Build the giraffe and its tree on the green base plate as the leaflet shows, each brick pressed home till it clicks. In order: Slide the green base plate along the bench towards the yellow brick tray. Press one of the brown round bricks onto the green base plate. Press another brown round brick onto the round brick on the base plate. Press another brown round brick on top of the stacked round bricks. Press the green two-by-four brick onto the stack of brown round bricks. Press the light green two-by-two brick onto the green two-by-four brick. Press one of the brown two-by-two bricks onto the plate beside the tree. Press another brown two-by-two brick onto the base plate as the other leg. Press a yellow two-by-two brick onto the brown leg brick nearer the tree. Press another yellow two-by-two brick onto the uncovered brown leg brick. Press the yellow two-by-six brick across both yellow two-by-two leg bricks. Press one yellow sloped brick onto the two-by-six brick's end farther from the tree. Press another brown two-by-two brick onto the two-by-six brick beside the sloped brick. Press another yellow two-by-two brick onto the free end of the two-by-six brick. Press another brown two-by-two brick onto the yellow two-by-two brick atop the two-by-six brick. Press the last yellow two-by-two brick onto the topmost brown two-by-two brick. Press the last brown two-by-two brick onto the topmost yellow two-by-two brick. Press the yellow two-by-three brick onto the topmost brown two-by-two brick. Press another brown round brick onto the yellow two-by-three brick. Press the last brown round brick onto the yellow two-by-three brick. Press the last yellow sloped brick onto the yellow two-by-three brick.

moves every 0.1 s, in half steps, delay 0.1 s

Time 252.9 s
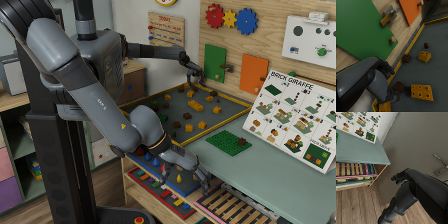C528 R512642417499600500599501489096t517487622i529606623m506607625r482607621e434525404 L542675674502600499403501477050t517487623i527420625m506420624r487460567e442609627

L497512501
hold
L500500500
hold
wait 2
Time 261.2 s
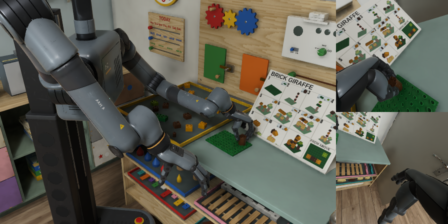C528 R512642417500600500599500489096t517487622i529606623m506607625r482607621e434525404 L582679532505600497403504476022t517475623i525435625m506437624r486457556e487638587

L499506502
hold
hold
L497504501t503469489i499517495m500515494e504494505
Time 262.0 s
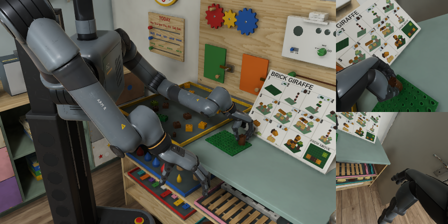C528 R512642417499600500599501489096t517487622i529606623m506607625r482607621e434525404 L582678532504600497403503476026t517477623i525434625m506436624r486457556e488637588

Lt500501500i500498500m500498500
Lt500504500i501495500m500494500r500501502
Lt500509500i501489500m500487500r500502505
Lt500509500i501488500m500487500r500503506
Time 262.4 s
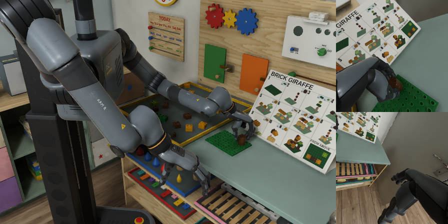C528 R512642417499600500599501489096t517487622i529606623m506607625r482607621e434525404 L582678532504600497403503476036t517481623i526428625m506429624r487458558e488637588

Lt500506500r500502507
Lt500502500r500501505
Li500499500r500500504
hold
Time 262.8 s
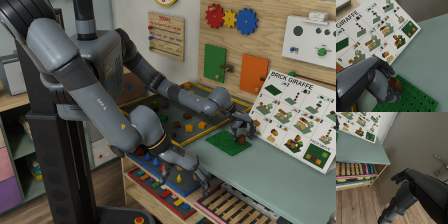C528 R512642417499600500599501489096t517487622i529606623m506607625r482607621e434525404 L582678532504600497403503476051t516487623i527420625m506420624r487460566e488637588

hold
hold
L500482500
L497464505
L485450523499498502500
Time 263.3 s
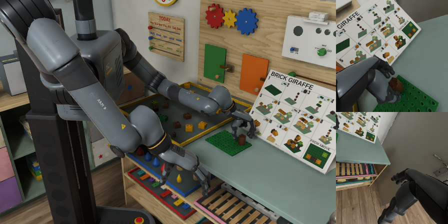C528 R512642417499600500599501489096t517487622i529606623m506607625r482607621e434525404 L582675532504600497403503476051t516487623i527420625m506420624r487460566e488636589

L467446548499494502500
L448448576498492503500
L435452596497490505500
L427460605
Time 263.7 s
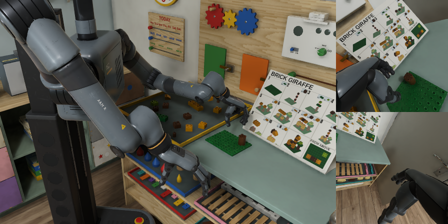C528 R512642417499600500599501489096t517487622i529606623m506607625r482607621e434525404 L572664547502600495404500471051t516487623i527420625m506420624r487460566e479635600

L423466607499498504500e410470580
L421472606498506506500
L420476605497516505500
L415478605496530502500
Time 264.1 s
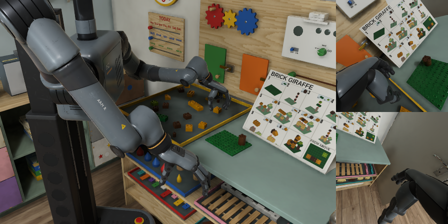C528 R512642417499600500599501489096t517487622i529606623m506607625r482607621e434525404 L555657569499600493403497475051t516487623i527420625m506420624r487460566e457627616

L412480603497540501500
L410486599497548501500
L407490595497552501500e368442505
L400496588497552501500e380452486
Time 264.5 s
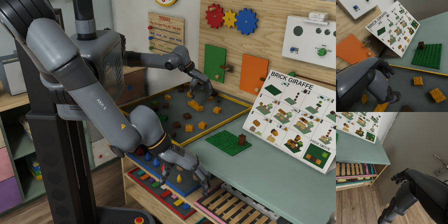C528 R512642417499600500599501489096t517487622i529606623m506607625r482607621e434525404 L535654590496599491400497510051t516487623i527420625m506420624r487460566e427613622

L392504582496550499500e389460473
L385512571496544499500e401482457
L380522560496540502500e416518438
L379532547496538502500e434552419
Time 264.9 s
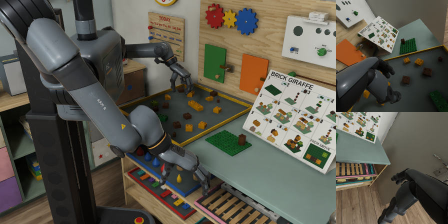C528 R512642417499600500599501489096t517487622i529606623m506607625r482607621e434525404 L511656605494599490409499542051t516487623i527420625m506420624r487460566e405610613

L382542538494534501500e447556416
L398556529495526504500e466548428
L419564521495522504500e482536448
L448566514498516503500e493524467
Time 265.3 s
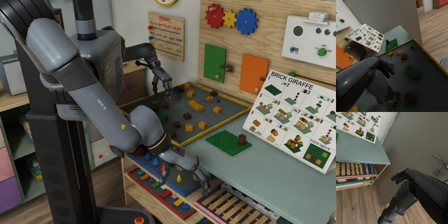C528 R512642417499600500599501489096t517487622i529606623m506607625r482607621e434525404 L489666612492599488420501560051t516487623i527420625m506420624r487460566e396619597

L471560508498508503500
L487544501
L496528499
L498514499
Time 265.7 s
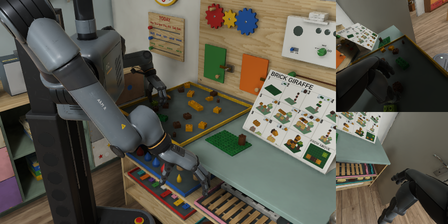C528 R512642417499600500599501489096t517487622i529606623m506607625r482607621e434525404 L486675613491599487422501562051t516487623i527420625m506420624r487460566e396622595

hold
hold
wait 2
L500510500t500494500i500505500m500505500
L501522503
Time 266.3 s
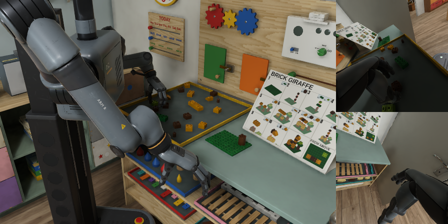C528 R512642417499600500599501489096t517487622i529606623m506607625r482607621e434525404 L485676613490599487422500562051t516487623i527420625m506420624r487460566e396622595

L502528501i500505500m500505500
L502526501t500496500i499506500m500505500
L502518501501502498500t500496500i499506500m500505500
L500510500i499506500m500505500
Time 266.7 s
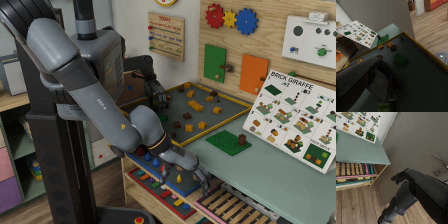C528 R512642417499600500599501489096t517487622i529606623m506607625r482607621e434525404 L486682613490599487422501563037t517481624i526427625m506427624r487460566e397623594

L500504500500500500500t500496500i499506500m500505500
Lt500496500i499506500m500505500
Lt500496500i499506500m500505500
Lt500501500i500501500m500505500
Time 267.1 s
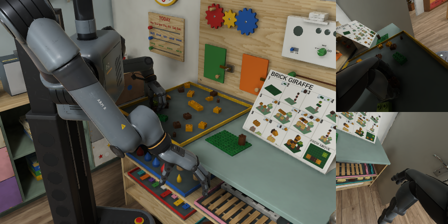C528 R512642417499600500599501489096t517487622i529606623m506607625r482607621e434525404 L486683613491599487422501563028t516477624i525433625m506433624r487460566e397624594

Li500501499m500505500
Lt501492498i499507498m500503499
Lt503474493i499514496m500508496r500500498
Lt504466489i499517495m500511494r500500497
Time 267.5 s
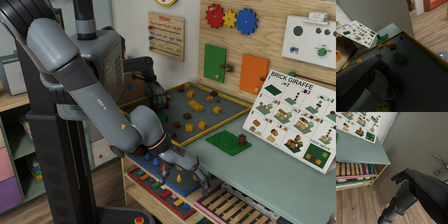C528 R512642417499600500599501489096t517487622i529606623m506607625r482607621e434525404 L486683613491599488422501563026t516478624i525435625m506436625r487460566e397624594

hold
Li499518494m500512495r500500497
Lt504469489i498519494m500513495r500500497
Lt504468488i498520493m500514494
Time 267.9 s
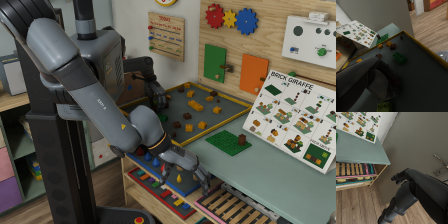C528 R512642417499600500599501489096t517487622i529606623m506607625r482607621e434525404 L486683613491599487422501563023t516475623i525435625m506436624r487460562e397624594

L500498500t504467488r500500497
L498484499t504466487
L501466498i498521492m500515493r500499497
L511450490t505465486
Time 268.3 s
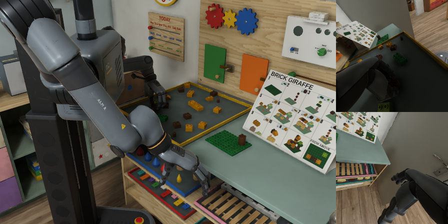C528 R512642417499600500599501489096t517487622i529606623m506607625r482607621e434525404 L486679613491599488422501563023t516475623i525435625m506436624r487459559e397623595

L527440477500502500500t505464486i498522492m500516493r500499498
L554446454500504500500t506463485r500499498
L579462434500506500500m500517492
L595476421498506499500t506462484i498523491r500499499
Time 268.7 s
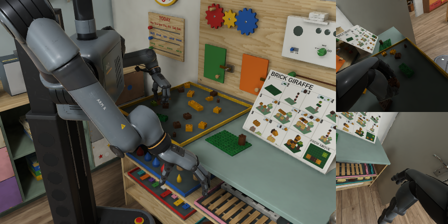C528 R512642417499600500599501489096t517487622i529606623m506607625r482607621e434525404 L496668604490599488424500565023t515475623i525435625m506436624r487458557e401623599

L599484417497506501500t506461484
L602486413498506499500t507460482i498524490m500518491
L602488413498506499500
L602488413498506499500
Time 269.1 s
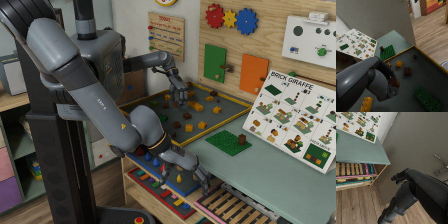C528 R512642417499600500599501489096t517487622i529606623m506607625r482607621e434525404 L518665586489599487427501568023t516475623i525435625m506436624r486457556e420629608

L602488413498506499500
L602488413498506499500
L602488413499506497500e622524496
L603488414499506497500e625520484
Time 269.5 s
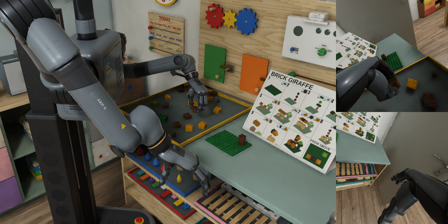C528 R512642417499600500599501489096t517487622i529606623m506607625r482607621e434525404 L540663567488599488431501572023t516474623i525435625m506436624r486457556e445634611

L602490413498506499500e625514474
L602490413498506499500e623506465
L602490413498506499500e619502453
L599490414498506499500
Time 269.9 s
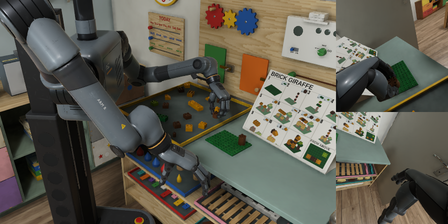C528 R512642417499600500599501489096t517487622i529606623m506607625r482607621e434525404 L561661549487598488434501575023t516474623i525435625m506436624r486457556e472635603

L594494418498506499500
L582506429499506497500
L567520441499506497500
L544536462
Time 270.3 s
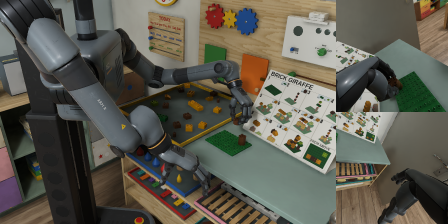C528 R512642417499600500599501489096t517487622i529606623m506607625r482607621e434525404 L579662534487598488437501578023t516474623i525435625m506436624r486457556e491632592

L522546481
L507540493
L501526498498500499500
L500514500
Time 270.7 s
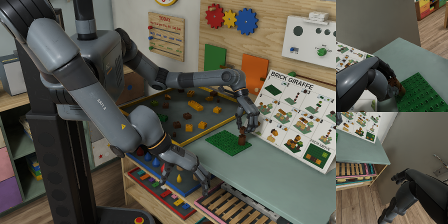C528 R512642417499600500599501489096t517487622i529606623m506607625r482607621e434525404 L582669531487598488438502578023t516474623i525435625m506436624r486457556e492633588

hold
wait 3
L497502501
L497504501
L498506499
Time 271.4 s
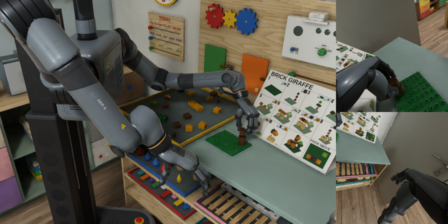C528 R512642417499600500599501489096t517487622i529606623m506607625r482607621e434525404 L582670531488598488438502578023t516474623i525435625m506436624r486457556e492634588

L500508500
L500510500
L500512500
L500514500
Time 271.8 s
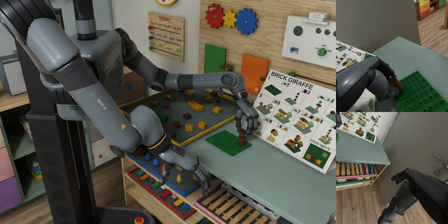C528 R512642417499600500599501489096t517487622i529606623m506607625r482607621e434525404 L582672531488598488438502578023t516474623i525435625m506436624r486457556e492634588

L499516502
L497522501
L497526501
L497528501
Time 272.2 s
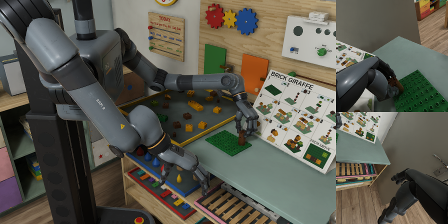C528 R512642417499600500599501489096t517487622i529606623m506607625r482607621e434525404 L582673531488599487438503578023t516475623i525435625m506436624r486457556e491634588

L496534502
L496534502
hold
L496526502
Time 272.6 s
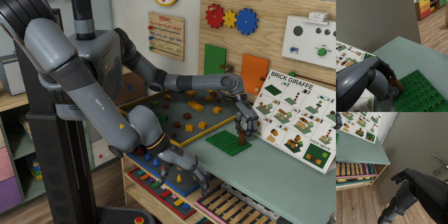C528 R511642417500600500599500489096t517487622i529606623m506607625r482607621e434525404 L582674531489599487438504578023t516475623i525436625m506437624r486457556e491635588

L498520503
L499512502
L499506502
L499506502
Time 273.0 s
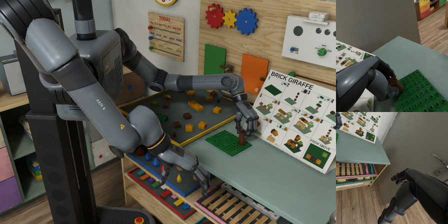C528 R512642417499600500599501489096t517487622i529606623m506607625r482607621e434525404 L582674531488598487438503578023t516475623i525436625m506437624r486457556e491635588

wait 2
L499502502t503478494i499512497m500509497
L499500502t500501500i500501500m500501500
Li500499500m500499500
L499500502t500501500i500499500m500498500
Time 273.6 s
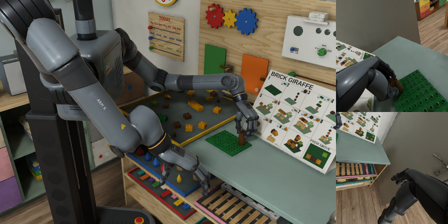C528 R512642417499600500599501489096t517487622i529606623m506607625r482607621e434525404 L582673531488598487438502578025t516477623i525435625m506436624r486457556e491634588

Lt500501500i500498500m500498500
Lt500502500i500498500m500497500
Lt501506500i501491499m500491500r500501504
Lt501510500i501487499m500486500r500501505
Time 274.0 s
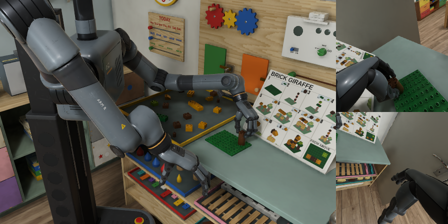C528 R512642417499600500599501489096t517487622i529606623m506607625r482607621e434525404 L582673532488598488438502578032t516480623i526431625m506432624r486458557e491634588

Lt501507500r500500506
Lr500501506
Lr500501505
hold
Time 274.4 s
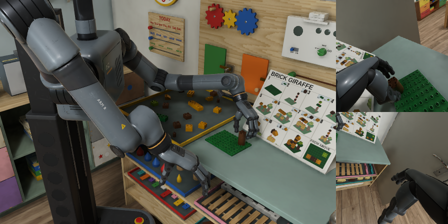C528 R512642417499600500599501489096t517487622i529606623m506607625r482607621e434525404 L582673532488598488438502578051t517487623i527420624m506420624r487459564e491634588

Lr500501502
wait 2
L500488500
L500476500
L500466500
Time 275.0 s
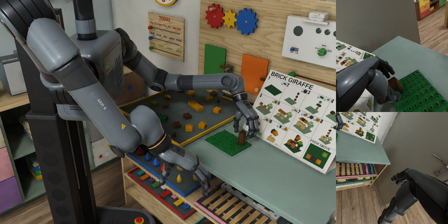C528 R512642417499600500599501489096t517487622i529606623m506607625r482607621e434525404 L582672532488598488438502578051t516487623i527420624m506420624r487460566e492634588

L498464499
L500470500
L500482500
L500492500
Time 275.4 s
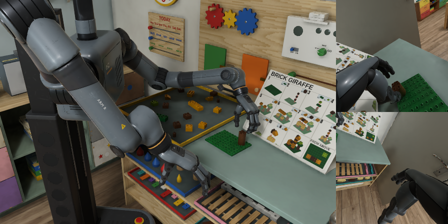C528 R512642417499600500599501489096t517487622i529606623m506607625r482607621e434525404 L582665531488598488438502578051t516487623i527420624m506420624r487460566e493633589

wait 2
L500500500
hold
R500492500e500492500 L500492500e499494497
R500476500e500478500 L500476500e499478497
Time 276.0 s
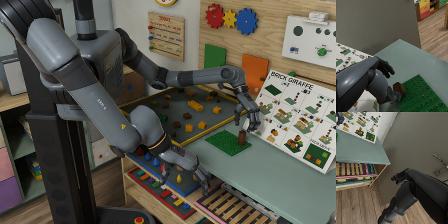C528 R512642417499600500599501489096t517487622i529606623m506607625r482607621e434524404 L582664531488598488438502578051t517487623i527420624m506420624r487460566e493632589

R500460500e500462500 L500460500e500462500
R498450499e497454505 L499450502e502454501
R498446499e493452507 L499446502e502454501
R499450502e495454504 L500450500e502456501
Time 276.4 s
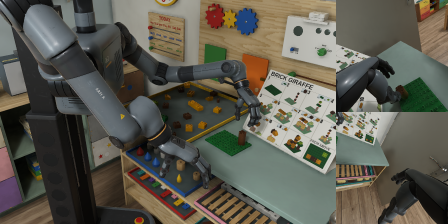C528 R512633416499600500599501489096t517487622i529606623m506607625r482607621e433515405 L582655531488598488438502578051t517487623i527420624m506420624r487460566e493623589

R499456502e500456500 L500456500e500456500
R500458500e503456499 L500458500e500456500
R501458498e501458498 L500458500e500456500
R500460500e502460497 L500460500e500458500
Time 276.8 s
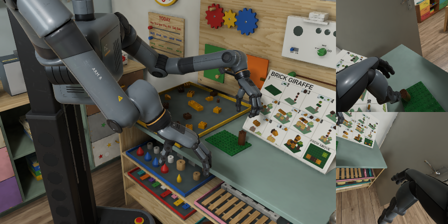C528 R512623417499600500599501489096t517487622i529606623m506607625r482607621e433505405 L582645531488598488438502578051t516487623i527420624m506420624r487460566e493614589

R500470500e509466489 L500470500e498460499
Re510480492
R500498500
hold
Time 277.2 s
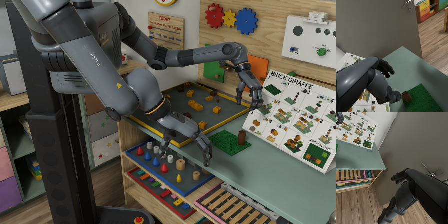C528 R512618417499600500599501489096t517487622i529606623m506607625r482607621e434501404 L582641531488598488438502578051t517487623i527420624m506420624r487460566e493609589

L500496500
hold
hold
L492490505502496501500
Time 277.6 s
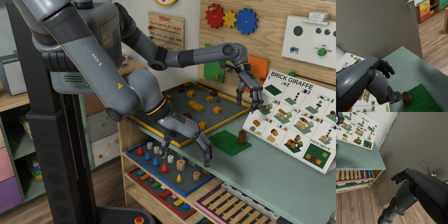C528 R512618417499600500599501489096t517487622i529606623m506607625r482607621e434501404 L582640531488598487438502578051t517487623i527420624m506420624r487460566e493609589

L483482511503488502500
L458486528507474504500
L433496545512458508500
L412512558515446510500
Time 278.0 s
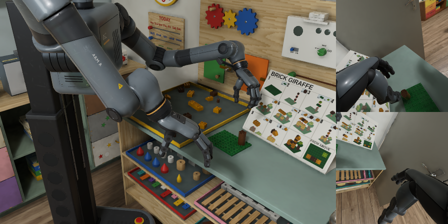C528 R512618417499600500599501489096t517487622i529606623m506607625r482607621e434501404 L575638536487599490427498569051t517487623i527420624m506420624r487460566e484611595

L405522562518438509500
L398530565520436510500
L396532564520436510500e393520514
L395534566521436509500
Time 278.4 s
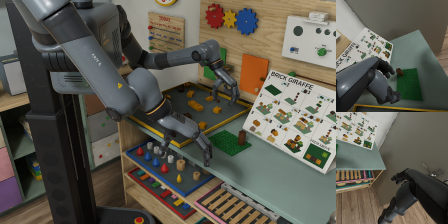C528 R512618417499600500599501489096t517487622i529606623m506607625r482607621e434501404 L555643549484599496405486529051t517487623i527420624m506420624r487460566e461616601

L395536566523436508500
L394540564524436506500
L394542564526436505500
L394544564524436504500
